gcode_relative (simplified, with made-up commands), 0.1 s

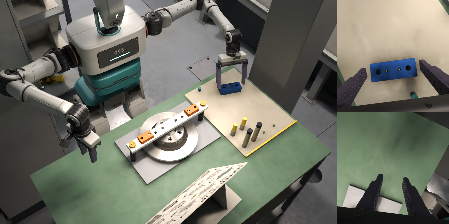R 484 -331 214, 0 0 -100, -96 -28 0, 45. L 403 493 60, 32 -11 -94, -32 -95 0, 122. Base. Camera 1218 -507 1414, -49 37 -79, 56 83 3

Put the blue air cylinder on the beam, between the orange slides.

T2 G91 G1 X0.0 Y0.0 Z-7.1
